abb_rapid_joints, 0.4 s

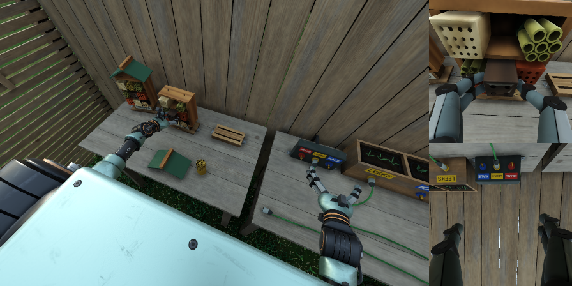R joints -30 4 128 -13 -25 -77, 478 -265 297, 96 -8 -28, 6 100 -7, 126, tips 0 -75 146, 12 74 147, -12 74 147. L joints 2 35 70 -110 16 -128, 606 503 165, 88 2 -47, 2 -100 -1, 49, tips 0 33 145, 12 -33 147, -12 -33 147. Torso joints 931. Base. Camera 117 30 841, 52 22 -83, 40 -92 0
T_ROB_R: MoveAbsJ [-29.9,3.8,127.8,-12.9,-24.8,-77.4], vmax, fine, tool0;
T_ROB_R: g_MoveTo 126.1;
T_ROB_R: Set_thumb [0.0,-74.9,145.6];
T_ROB_R: Set_index [11.5,73.7,146.7];
T_ROB_R: Set_middle [-11.5,73.7,146.7];
T_ROB_L: MoveAbsJ [2.0,34.6,69.9,-110.2,16.4,-128.3], vmax, fine, tool0;
T_ROB_L: g_MoveTo 48.6;
T_ROB_L: Set_thumb [0.0,33.1,145.1];
T_ROB_L: Set_index [11.5,-32.7,146.7];
T_ROB_L: Set_middle [-11.5,-32.5,146.6];
Set_torso [931.2];
Set_base [0.0,0.0,0.0];

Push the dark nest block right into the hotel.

T_ROB_R: MoveAbsJ [-30.0,3.7,127.9,-12.9,-24.7,-77.4], vmax, fine, tool0;
T_ROB_R: Set_index [11.5,73.6,146.8];
T_ROB_R: Set_middle [-11.5,73.6,146.8];
T_ROB_L: MoveAbsJ [-2.0,36.1,73.2,-109.7,14.5,-126.6], vmax, fine, tool0;
T_ROB_L: g_MoveTo 56.6;
T_ROB_L: Set_thumb [0.0,37.1,145.2];
T_ROB_L: Set_index [11.5,-36.0,146.7];
T_ROB_L: Set_middle [-11.5,-35.8,146.6];
Set_base [0.1,0.0,0.0];
